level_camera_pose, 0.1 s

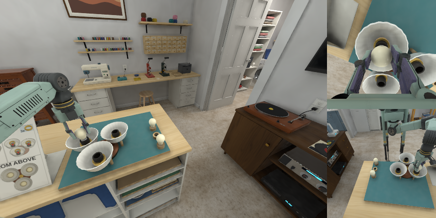R -402 377 383, 0 100 -1, 63 1 78, 44. Base. Camera 530, 0 54 84, 100 0 0
R399594346500600499563501578044 B500500500

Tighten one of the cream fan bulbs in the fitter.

R399594346500600499591500541034
